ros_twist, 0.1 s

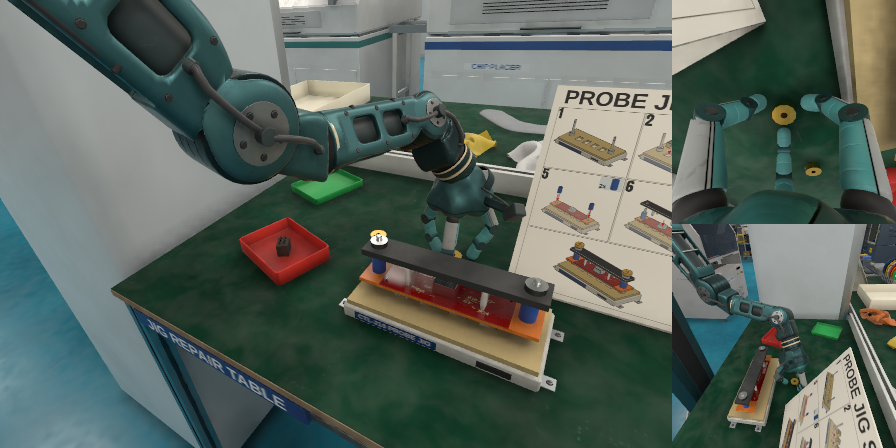R 531 -223 18, 0 0 -100, -52 85 0, 48, tips 0 -32 152, 27 16 152, -28 16 152. Base. Camera 9 -303 408, 73 42 -53, 46 -89 -8

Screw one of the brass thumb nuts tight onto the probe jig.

twist: {linear: {x: 0.000, y: 0.000, z: 0.000}, angular: {x: 0.00, y: 0.00, z: 0.00}}
gripper: {position: 0.044}
thumb: {thumb_x: 0.000, thumb_y: -0.021, thumb_z: 0.014}
index: {index_x: 0.027, index_y: 0.011, index_z: 0.007}
middle: {middle_x: -0.028, middle_y: 0.016, middle_z: 0.007}
cmd_vel: {linear: {x: 0.000, y: 0.000}, angular: {z: 0.00}}
